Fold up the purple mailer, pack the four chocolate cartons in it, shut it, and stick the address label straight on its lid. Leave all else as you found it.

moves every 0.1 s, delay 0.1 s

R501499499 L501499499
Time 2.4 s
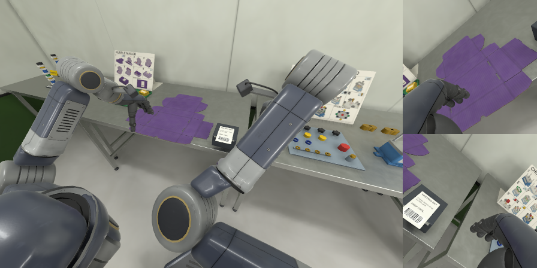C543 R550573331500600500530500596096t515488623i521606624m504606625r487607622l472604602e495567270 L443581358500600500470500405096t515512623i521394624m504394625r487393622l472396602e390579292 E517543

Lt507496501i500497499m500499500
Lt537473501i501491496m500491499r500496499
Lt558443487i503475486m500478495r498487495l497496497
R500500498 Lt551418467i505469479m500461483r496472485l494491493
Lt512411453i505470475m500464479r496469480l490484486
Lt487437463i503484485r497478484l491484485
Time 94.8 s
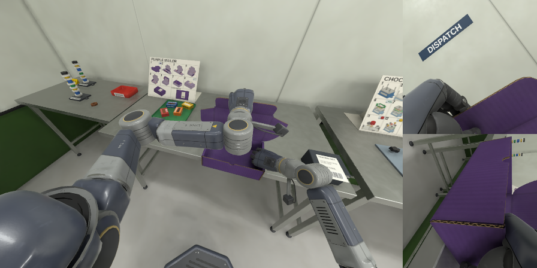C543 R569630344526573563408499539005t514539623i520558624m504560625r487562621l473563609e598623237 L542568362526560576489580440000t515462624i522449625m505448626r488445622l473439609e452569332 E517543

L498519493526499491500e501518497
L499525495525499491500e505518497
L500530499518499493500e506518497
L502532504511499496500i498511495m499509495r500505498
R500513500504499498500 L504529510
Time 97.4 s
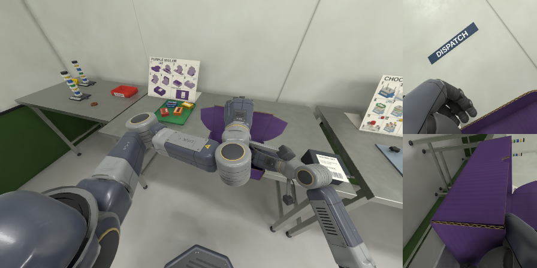C543 R569630344526572564408499539005t514539623i520558624m504560625r487562621l473563609e597624236 L535566344526562574489578439027t515474624i521432625m504432625r488431622l473430610e456572332 E517543

R497498503 L463517503497507497500m500495500l500495500e440519490
R493499507502498499500 L459516502495510496500t500504500i500496500m500496500r500496500l500496500e427518479
R487499513 L458515503492511497500t500504500i500496500m500496500r500496500l500496500e418516468
R482500521 L458514505490510498500t500504500i500496500m500496500r500496500l500496500e421514457
R479500527 L460512507486506500500t500505500i500495500m500495500r500495500l499495500e436505457
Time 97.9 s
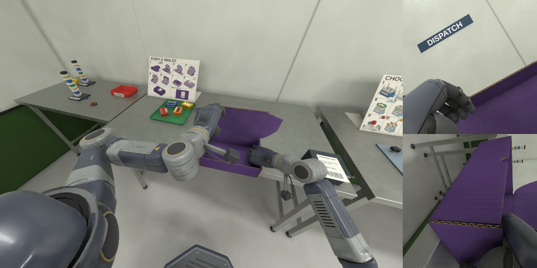C543 R565629348524571566406500534005t515539623i520558624m504560625r487561621l473563609e599622240 L515575345539568562482572433040t515481624i521425625m504425625r488425622l473423610e422581323 E517543

R477500531t502514494i500493497m500495498 L463509508483502503500e454490466
R476500533 L468506507482496507500t500505500i500495500m500495500r500495500l500495500e473477484
R476500532 L473506506481491509500m500497500e492470500
R479500529 L478505505480487511500t500506500i500495500m500495500r500495500l500495500
R482500525 L482505503480484512500t500504500i500497500m500497500r500497500l500498500
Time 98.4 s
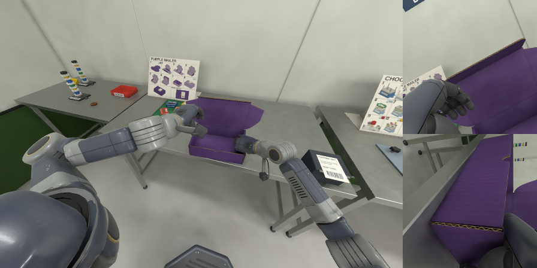C543 R552630366524572565406500534005t515539622i521558624m504560625r487562621l473563609e597615258 L497581349529588538482544412053t515487624i521419625m504419625r488418622l473416610e401574309 E517543

R486500518 L486505501481482511500t500506500i500495500m500495500r500495500l500496499
R491499511t501511497i500495499m501496499 L489505500481481511500t501503500i500497500m500497500r500497500l500498500e523461518
R496499505t500504499i500498500m500499500r500499500 L490505499480482510500t501505500i499495500m500495500r500495500l500497500e518454510
R499498501t500499500i500501500m500501500r500501500l500501500 L491505499480484507500e517469507
R500497499t500498500i500502500m499502500r500502500l500502500 L495503498487490504500l500498499e511489506
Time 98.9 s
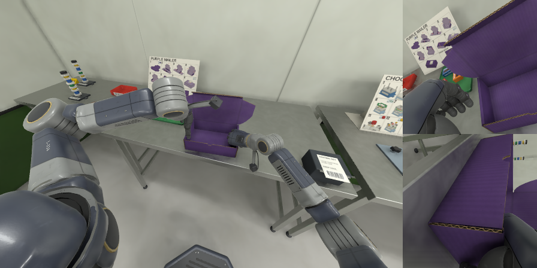C543 R546629373524572566406500534007t515538623i521559625m504561625r487562622l473563609e594611267 L488584348502600507509507401066t515494624i521413625m504413625r488412622l472411609e411553318 E517543

R500495498501501500500t500501499i500499499m500499499r500499500l500499500 Li500499500e505497503
R500490497t500501500i500500499m500500499r500501500l500501500
R499484496500500501500t500497500i500503500m500503500r500504500l500504500
R499474494495500502500t500489500i500511500m500509500r500505500l500508500
R498464491489500504500t500487500i500511501r500507500
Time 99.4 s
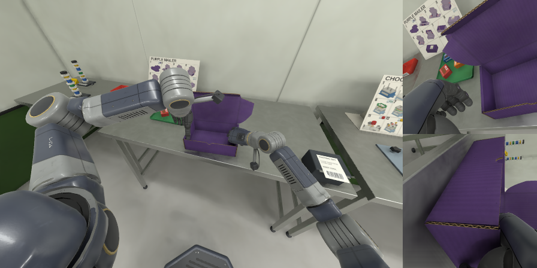C543 R546624372524572565406500535012t515535623i521561624m504563625r487565622l473566609e594610268 L487585348500600499514499401069t515495624i521411625m504411625r488411622l473412610e414550319 E517543

R497460490483500507500t500491501i500506501l499504500
R499459488480501509500t500498501i500499501m500499500r500501500l499500500
R508459481486504513500e509478508
R518460473494508516500i500498500e517495489
R525458467498510518500e519504480
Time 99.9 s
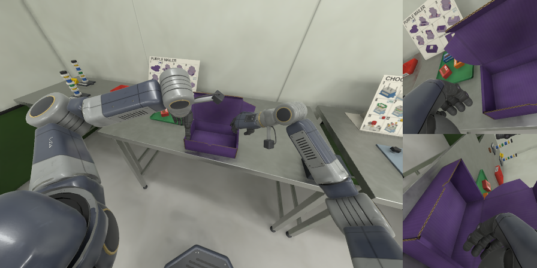C543 R547603363511590543408492540027t515526624i521568625m504568625r487569622l472571609e598596277 L487585348500600499514499401069t515495624i521411625m504411625r488411622l473412610e414550319 E517543

R527455463498511519500
R528452462498512519500
R529451462498511519500
R529450462498511519500
R529450461498511518500e517494482
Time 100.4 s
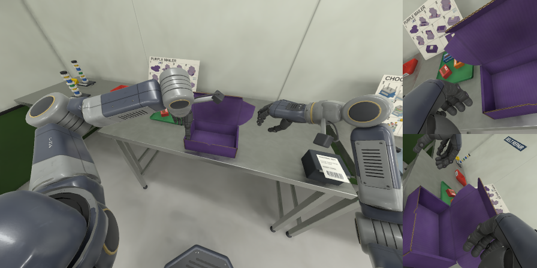C543 R561577344487591540427464558026t515526624i521567625m504568625r487569622l472571609e607598266 L487585348500600499514499401069t515495624i521411625m504411625r488411622l473412610e414550319 E517543

R529451461499511518500e517491482
R529451461499511519500e515491483
R528453463498510519500e514489485
R524459467498509517500e513488486
R515474480499506510500
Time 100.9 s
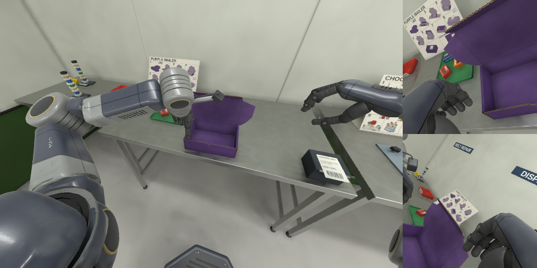C543 R576550323464583543456445571026t515526624i521568625m504568625r487569622l472571609e615593256 L487585348500600499514500401069t515495624i521411625m504411625r488411622l473412610e414550319 E517543

R505490492
hold
hold
hold
hold
hold
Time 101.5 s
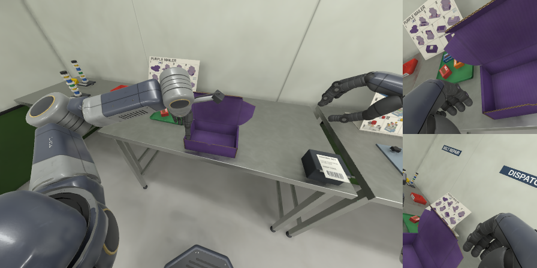C543 R578546320461581543462443573026t515526624i521568625m504568625r487569622l472571609e618591254 L487585348500600499514499401069t515495624i521411625m504411625r488411622l473412610e414550319 E517543

hold
R500499498 L499500499
R500499497
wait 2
R499499499
hold
Le501505502
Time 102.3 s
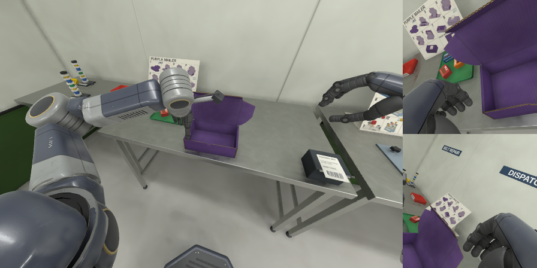C543 R578545319461581543462443573026t515526624i521568625m504568625r487569622l472571609e618591254 L487585348500600499514500401069t515495624i521411625m504411625r488411622l473412610e414550319 E517543

Le503515505
Le506521507
L499500499e505516505
Le502507502
hold
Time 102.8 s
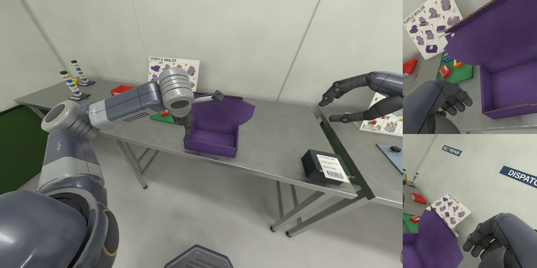C543 R578545319461581543462443573026t515526624i521568625m504568625r487569622l472571609e618591254 L487585348500600499514499401069t515495624i521411625m504411625r488411622l473412610e416557321 E517543

hold
hold
hold
B502503500
B506510500
B511520500
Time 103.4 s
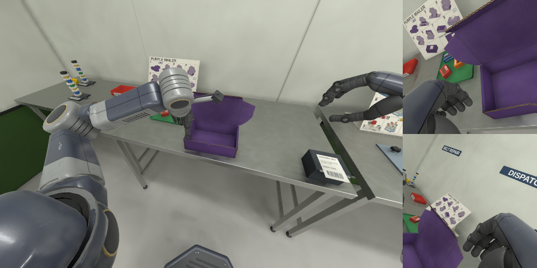C543 R578545319461581544462443573026t515526624i521568625m504568625r487569622l472571609e617591254 L487585348500600500514500401069t515495624i521411625m504411625r488411622l473412610e415557322 E517543

R496500502500500500500 B515529500
B520537500
B524543500
B527549499
B529553499
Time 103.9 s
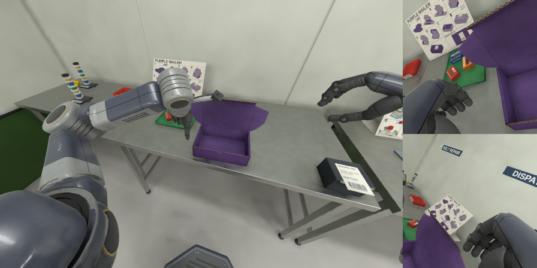C543 R578545320461581544462443572026t515526624i521568625m504568625r487569622l472571609e617591254 L486585348500600500514500401069t515495624i521411625m504411625r488411622l473412610e415558322 E517543

R499499499 B531556499
B532557500
B532557500
B531556500
B529553500
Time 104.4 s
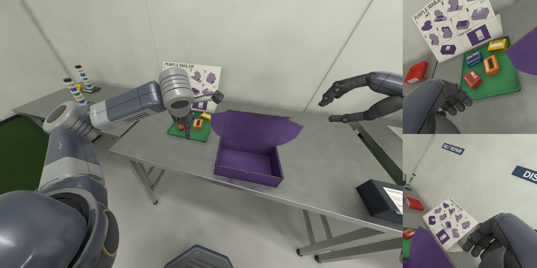C543 R578545319461581544462443573026t515526624i521568625m504568625r487569622l472571609e618591253 L487585348500600499514499401069t515495624i521411625m504411625r488411622l473412610e416557321 E517543

B526548500
B523542499
B519535499
B515527500
B510518500
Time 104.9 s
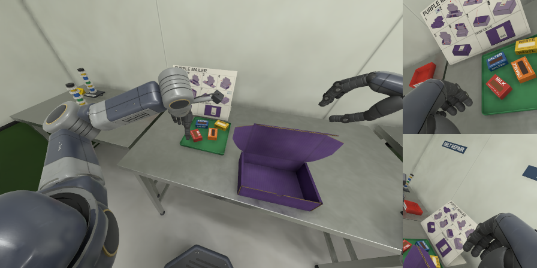C543 R578545319461581543462443573026t515526624i521568625m504568625r487569622l472571609e618591253 L487585348500600499514499401069t515495624i521411625m504411625r488411622l473412610e416557321 E517543

B505509500
hold
hold
hold
hold
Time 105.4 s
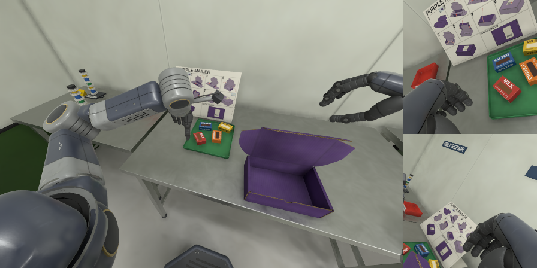C543 R578545319461581544462443573026t515526624i521568625m504568625r487569622l472571609e618591254 L487585348500600500514500401069t515495624i521411625m504411625r488411622l473412610e416557321 E517543

hold
hold
hold
hold
E497500
E479502
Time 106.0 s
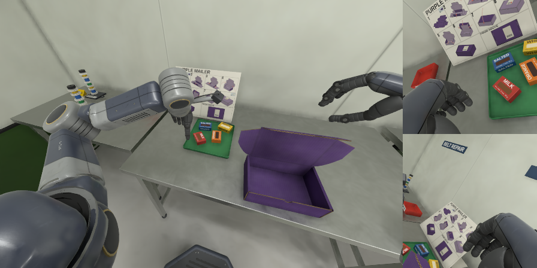C543 R578545319461581544462443573026t515526624i521568625m504568625r487569622l472571609e618591254 L487585348500600499514500401069t515495624i521411625m504411625r488411622l473412610e416557321 E517543

E451504
E426506
E418507
E433506
hold
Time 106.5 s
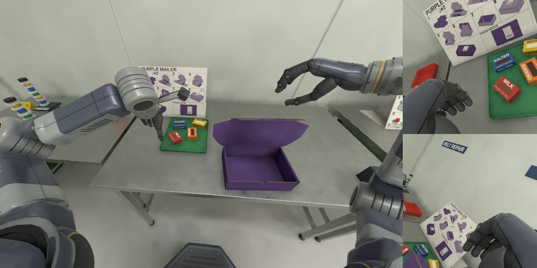C544 R552545337451581532444443560026t515526624i521568625m504568625r487569622l472571609e608590283 L457584341500600499539500408069t515495624i521411625m504411625r488411622l473412610e395557296 E502544

hold
hold
hold
hold
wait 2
L499506520500502500500e501487499
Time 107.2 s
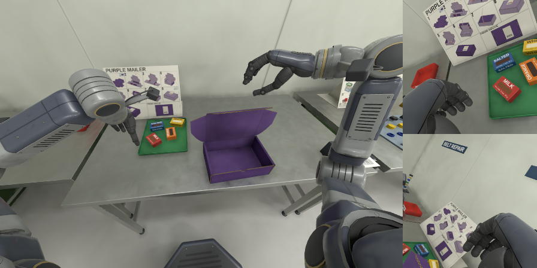C545 R537545343447581525437443552026t515526624i521568625m504568625r487569622l472571609e599590298 L442584334500600499552500414069t515495624i521411625m504411625r488411622l473412610e387557281 E494545

L497512542500504500500e504479501
L496515555500506501500e510488510
L496517561500507501500e515508520
L496518564500509500500
L496519565500510500500
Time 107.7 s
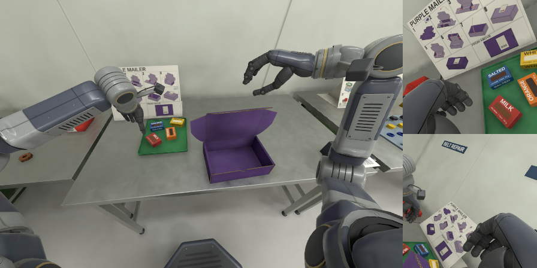C545 R537545343447581525437443552026t515526624i521568625m504568625r487569622l472571609e599590298 L440590356499600498545499410069t515495624i521411625m504411625r488411622l473412610e391553286 E494545

L495519565501511500500
L495519561502512499500e525514522
L496515547503509499500
L497509530503506500500
L498504514
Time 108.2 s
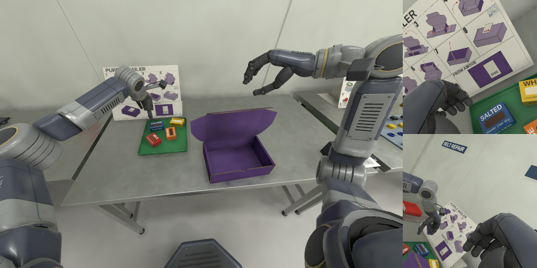C545 R537544343447581525437443552026t515526624i521568625m504568625r487569622l472571609e599590298 L438600389500600498526498404069t515495624i521411625m504411625r488411622l473412610e403560297 E494545

hold
hold
hold
L499525504500499500500
L499548508500498500500t500499500i500501500m500501500r500501500l499498499e507523503
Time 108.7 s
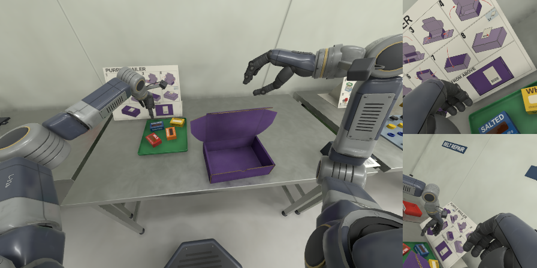C545 R537544343447581525437443552026t515526624i521568625m504568625r487569622l472571609e599590298 L438601393500600500524500403069t515495624i521411625m504411625r488411622l473412610e405562299 E494545

L499551506500498500500e507522503
L499540503t500497500i500503500m500503500r500503500l499499500
L500530500t500494501m500501500
L500522499t500495500i500504500m500503500r500503500l499499499
L500512499t500495500i500506500m500505500r500505500l500502499
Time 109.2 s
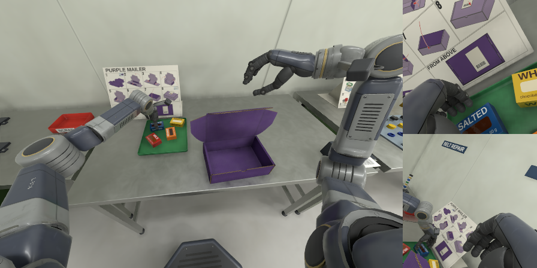C545 R537545343447581525437443552026t515526624i521568625m504568625r487569622l472571609e599590298 L438624396500600500526500403065t515493624i521413625m504413625r488413622l473412610e408573300 E494545

L500503499t499496500i500506500r500505500
Lt499496500i500505500m500505500r500505500l500504500
Lt500496500i500505500m500505500r500505500l500506500
Lt500496500i500505500m500505500r500505500l500506500
Lt500496500i500505500m500505500r500505500l500505500
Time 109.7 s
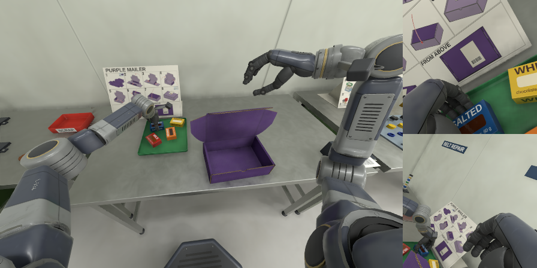C545 R537544343447581525437443552026t515526624i521568625m504568625r487569622l472571609e599590298 L438628396500600500526500403051t515486624i521421625m504420625r488420622l473417609e408574299 E494545

Lt500501500i500499500m500505500r500505500l500505500
Lt500499500i501500500m500501500r500506500l500505500
Lt500494500i500502500r500501500
Lt500488499i500505500m500501500
Lt500487498i500506499m500503499r500502499
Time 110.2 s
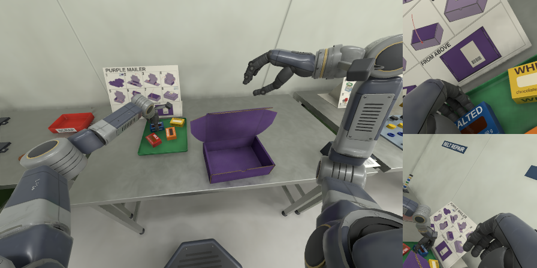C545 R537544343447581525437443552026t515526624i521568625m504568625r487569622l472571609e599590298 L438628396500600500526500403048t515486625i521423625m504423626r488425622l473425609e408574299 E494545

hold
Lt500488498i500508499m500506498l500502500
Lm500505499
Lr500502500
hold
L500497499
L500484499
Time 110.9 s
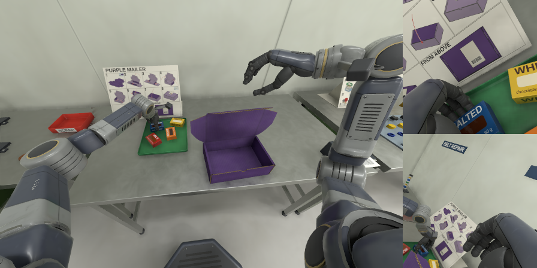C545 R537544343447581525437443552026t515526624i521568625m504568625r487569622l472571609e599590298 L438628396500600500526500403046t516484624i521424625m503424625r487424622l473428609e408574299 E494545

L501471496
L511472482e491486496
L521481465500501499500e484489491
L528485453500502499500
L532486447500502499500
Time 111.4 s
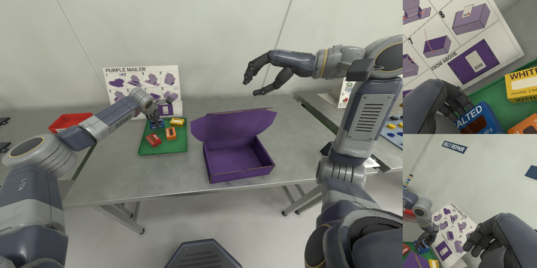C545 R537545343447581525437443552026t515526624i521568625m504568625r487569622l472571609e599590298 L443617388500600500525500403046t516485624i521424625m503424625r487424622l473428609e403569297 E494545

L535485444500502499500e490495492
L536485442500502499500e492493494
L537484442500502499500e498494499
L539484443499502498500e506494505
L543483447e515490513
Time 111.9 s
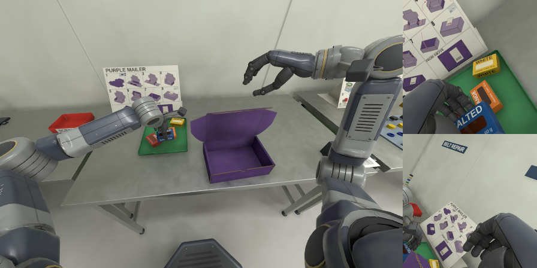C545 R537545343447581525437443552026t515526624i521568625m504568625r487569622l472571609e599590298 L462609358502600502522501402046t516485624i521424625m503424625r487424622l473428609e397567293 E494545

L548484451500501499500e526489521
L555487460501501499500e540492528
L562491471e555493531
L567499485e564495529
L568506496500501500500e569496522
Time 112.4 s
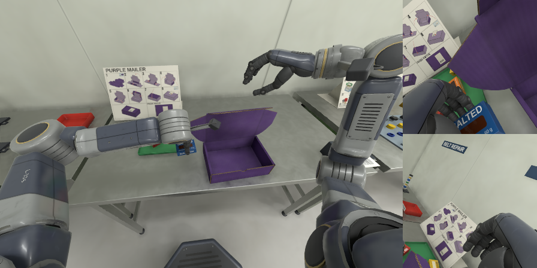C545 R537545343447581525437443552026t515526624i521568625m504568625r487569622l472571609e599590298 L490602335504600503520502402046t516485624i521424625m503424625r487424622l473428609e415562305 E494545

L568511503500501501500e568501515
L566515507499501501500e566506508
L564519508499501501500e563507501
L560521508500501501500e561509495
L553522508500501501500e553510491
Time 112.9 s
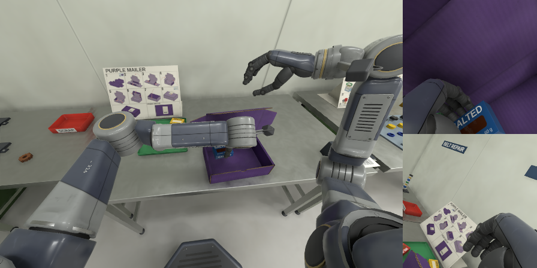C545 R537545343447581525437443552026t515526624i521568625m504568625r487569622l472571609e599590298 L526609337501600501519501402046t516485624i521424625m503424625r487424622l473428609e452562311 E494545

L544523507499502500500e546511489
L532524505t499488498m501504499r501503500e533511490
L521526503500501500500
L510524501
L502520500t499490499i500505499m500503499r500502499
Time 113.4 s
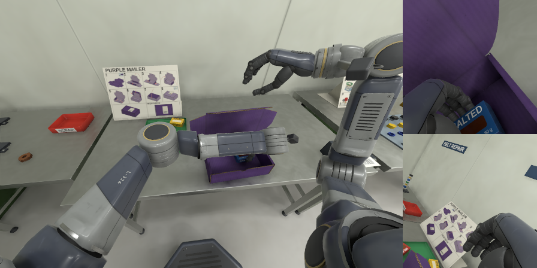C545 R537544343447581525437443552026t515526624i521568625m504568625r487569622l472571609e599590298 L549622340499600499517500401046t515485624i521424625m504424625r488425622l473428609e474567306 E494545

L498511500t500497500i500501500m500501500r500501500
L498503499t500501500i500499500m500499500r500499500l500499500
Lt500502500i500497500m500497500r500497500l500497500
Lt500503500i500496500m500496500r500496500l500496500
Lt500504500i500495500m500495500r500495500l500495500
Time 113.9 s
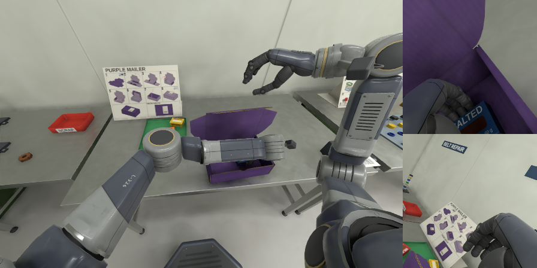C545 R537544343447581525437443552026t515526624i521568625m504568625r487569622l472571609e599590298 L549628340500600500517500401049t515487624i521423625m504423625r488423622l473427609e475571305 E494545

Lt500505500i500493500m500493500r500492500l500487500
hold
Lt500502500
Ll500498500
hold
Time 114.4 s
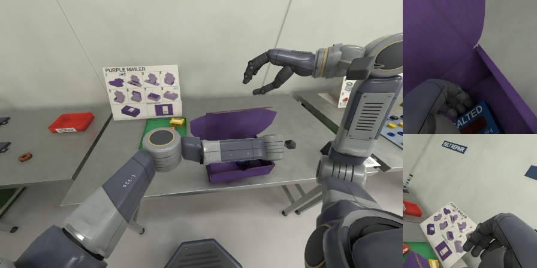C545 R537544343447581525437443552026t515526624i521568625m504568625r487569622l472571609e599590298 L549628340500600500517500401062t515492624i521415625m504415625r488414622l473412609e475571305 E494545

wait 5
L499498499
hold
L499499499
hold
L498491499
L496475498500501500500
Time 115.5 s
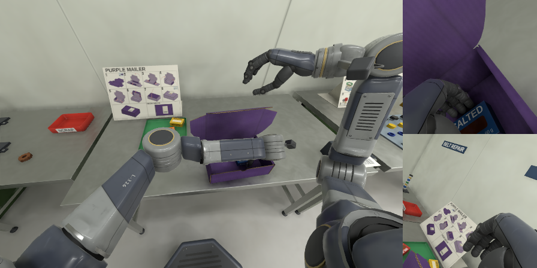C545 R537544343447581525437443552026t515526624i521568625m504568625r487569622l472571609e599590298 L549627340500600500517500401062t515492624i521415625m504415625r488414622l473412609e475571305 E494545

L485468493500502499500t500503500i500497500m500497500r500497500l500497499e482484508
L468474485500502499500e466488512
L453479481500502499500t500503500i500496500m500496500r500496500e451491513
L443480479499502499500m500498500r500498500e445494510
L438481480499501499500e438494506
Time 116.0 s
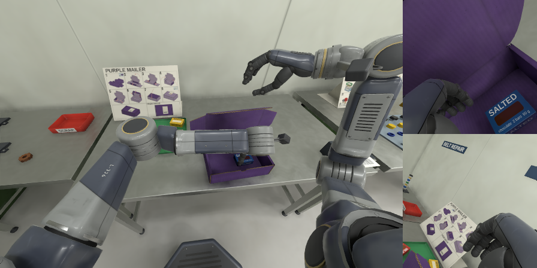C545 R537545343447581525437443552026t515526624i521568625m504568625r487569622l472571609e599590298 L534614334501600500513500401069t515495624i521411625m504411625r488411622l473409608e461565310 E494545

L435482482499501499500e436495500
L433482487499501499500e433496494
L433482494499501499500e431497487
L433485504499502500500e431499479
L435487517499503500500e433501471
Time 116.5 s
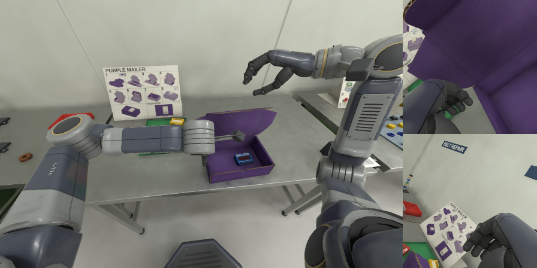C545 R537545343447581525437443552026t515526624i521568625m504568625r487569622l472571609e599590298 L498604328504600499511499401070t515495624i521411625m504411625r488410622l473409608e425562308 E494545

L444491533499504500500e446502470
L457496548500505500500e465506477
L471499559501505501500e484506489
L482501564501506501500e503504502
L490502567501508502500e514502510
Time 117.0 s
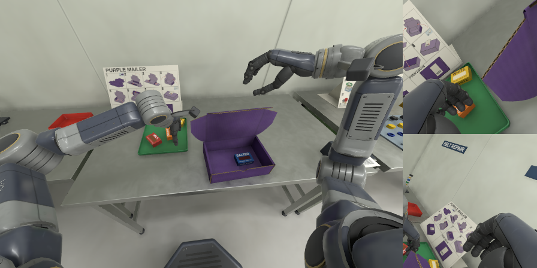C545 R537544343447581525437443552026t515526624i521568625m504568625r487569622l472571609e599590298 L474601353504600498502498400070t515495624i521411625m504411625r488410622l473409608e401564296 E494545

L494503567502509502500e522501515
L494502566502508502500e527500517
L493500565502508501500e532501518
L492498559502508501500e535498518
L492497549502507501500
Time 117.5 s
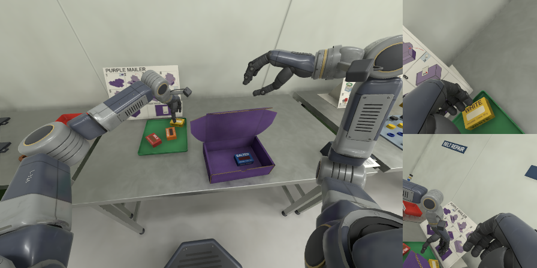C545 R537545343447581525437443552026t515526624i521568625m504568625r487569622l472571609e599590298 L469602389501600499486499401070t515495624i521410625m504411625r488410622l473409608e413564303 E494545

L494497532501504500500
L498499513501502500500
hold
hold
hold
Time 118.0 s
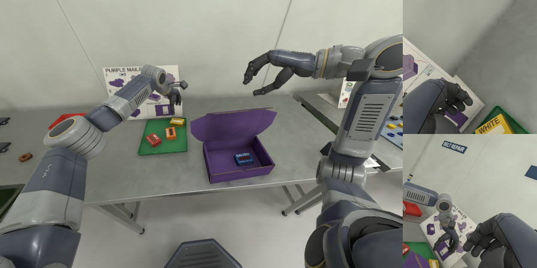C545 R537545343447581525437443552026t515526624i521568625m504568625r487569622l472571609e599590298 L467601401500600500480500402070t515495624i521410625m504411625r488410622l473409608e423563308 E494545

hold
hold
L501499499
hold
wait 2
L497524503i500501500
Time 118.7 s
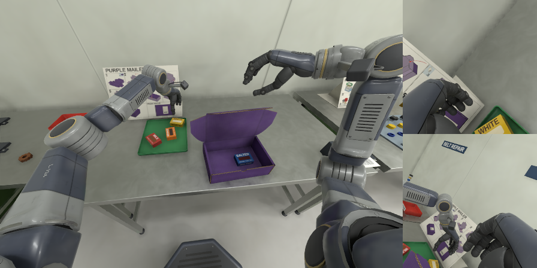C545 R537545343447581525437443552026t515526624i521568625m504568625r487569622l472571609e599590298 L468601401500600500481500402070t515495624i521410625m504411625r488410622l473409608e424563308 E494545

L495548508t500499500r500501500l500501501
L495551507t500494500i499503500m500502500
L497541503t500497500i500503500m500503500r500503500l500503501
L498531500t500496500m500501500e504513499
L499522499t500497500i500503500m500503500r500503500l500503500
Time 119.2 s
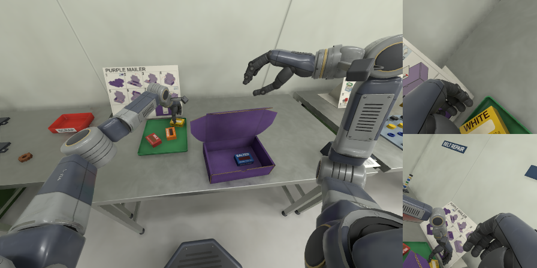C545 R537545343447581525437443552026t515526624i521568625m504568625r487569622l472571609e599590297 L466621404500600500481500402064t515492624i521413625m504412625r488411622l473410609e426573307 E494545

L499511499t500495500i500505500m500505500r500505500l499504500
L500504498i500505500l499504500
Lt500496500i500505500m500505500r500505500l500505500
Lt499496500i500505500m500505500r500505500l500505500
Li500505500m500505500l500504500
